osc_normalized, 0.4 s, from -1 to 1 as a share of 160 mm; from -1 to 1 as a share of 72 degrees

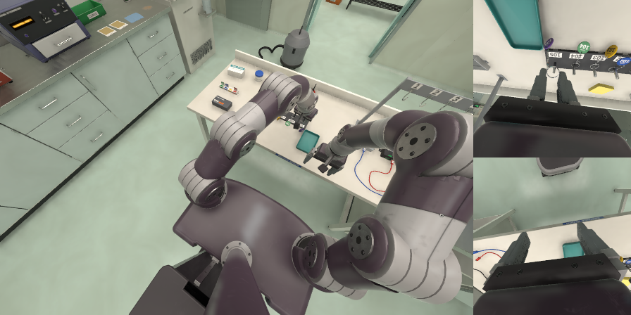R 398 -122 148, 0 0 -100, 0 100 0, 94. L 650 21 113, 47 -13 -87, 19 98 -4, 24. Camera -4 32 766, 37 23 -90, 53 -85 0

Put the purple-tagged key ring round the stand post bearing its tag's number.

[0.000, 0.000, 0.000, 0.000, 0.000, 0.000, -1.00, 0.241, -0.024, -0.146, 0.018, -0.016, -0.036, 0.54]
